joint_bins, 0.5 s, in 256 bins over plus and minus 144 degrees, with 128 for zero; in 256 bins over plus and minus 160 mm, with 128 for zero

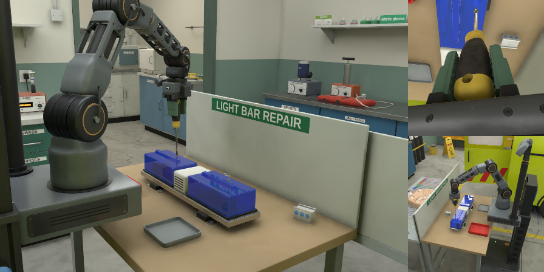R joints -28 26 94 0 60 -81, 483 223 269, 0 0 -100, 95 32 0, 33. Torso joints 581. Base. Camera -241 -951 513, 57 79 -23, 81 -58 2

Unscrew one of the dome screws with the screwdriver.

128 128 128 128 128 73 44 128 128 128 128
